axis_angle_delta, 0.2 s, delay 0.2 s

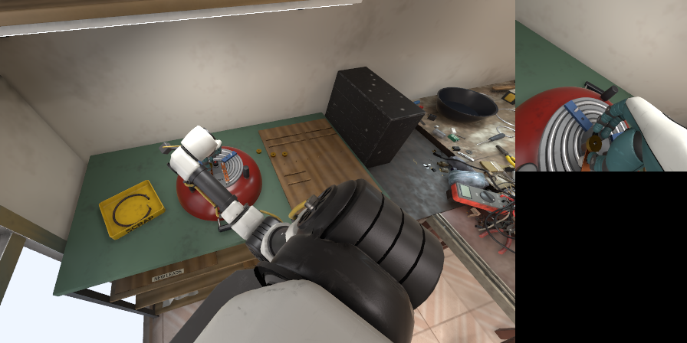R 499 -348 148, 0 0 -100, 72 -70 0, 27, tips 14 25 124, 24 67 125, 6 67 125, -10 41 58, -22 41 52. Base. Head -51 51. Camera 39 -62 732, 40 -49 -78, -78 -63 0

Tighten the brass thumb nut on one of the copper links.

position: 0.0 0.0 0.1; rotation: 0.00 0.00 1.00 51.3; gripper: 2.8; thumb: 0.0 0.0 0.0; index: 0.0 0.0 0.0; middle: 0.0 0.1 0.0; ring: 0.0 -0.1 0.7; little: 0.1 -0.1 0.6
base: 0.0 0.0 0.0
